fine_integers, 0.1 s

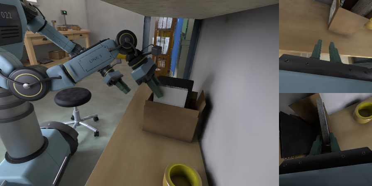R 674 -150 820, 62 -16 -77, -37 -92 -11, 24. L 550 58 722, 74 -35 -57, -37 -92 9, 23. Camera 560 -609 1041, 8 89 -44, 100 -6 6
67389,-15014,81957,28619,-6067,10630,2352,55028,5840,72220,25430,-4308,12937,2279

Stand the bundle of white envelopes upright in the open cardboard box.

64782,-14095,82857,28613,-6064,10643,2352,54998,5847,72257,25427,-4308,12941,2279
